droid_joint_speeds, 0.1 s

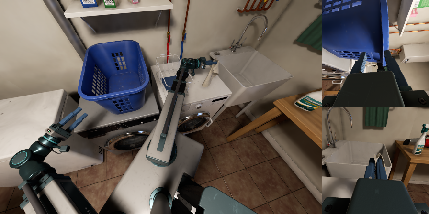R joints 77 75 78 -84 -58 87, 5 -877 221, -71 -70 -8, -70 71 0, 3. L joints -5 2 10 88 -82 1, 471 -107 233, 4 -100 -4, 1 -3 100, 40. Torso joints 603. Camera -4 -63 691, 28 -49 -83, -87 -50 0

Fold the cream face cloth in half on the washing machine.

[-0.13, 0.067, 0.067, 0.27, -0.16, -0.10, 0.93, 0.00, 0.000, 0.000, 0.00, 0.00, 0.00, 0.50, 0.000]
